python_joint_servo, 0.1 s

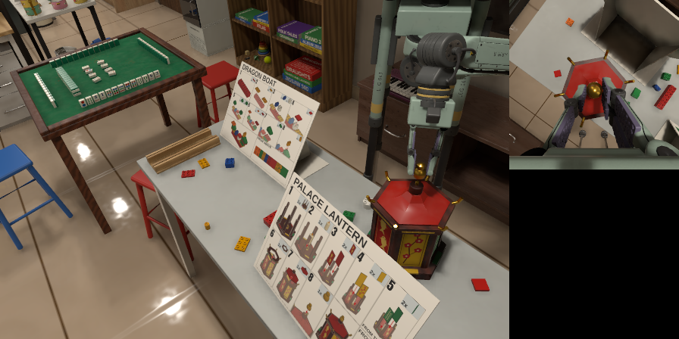R joints -57 110 67 102 83 93 -51, 762 15 296, 39 1 -92, 3 -100 0, 26. Torso joints 600. Base. Camera 1485 -39 891, -68 -33 -65, -35 93 -11
arm.servo_j([-0.998, 1.922, 1.172, 1.774, 1.448, 1.618, -0.890])
arm.gripper.move(0.026)
torso.move(0.600)
base.move(0.000, 0.000, 0.000)

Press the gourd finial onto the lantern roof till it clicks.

arm.servo_j([-0.999, 1.920, 1.173, 1.777, 1.450, 1.616, -0.890])
arm.gripper.move(0.000)
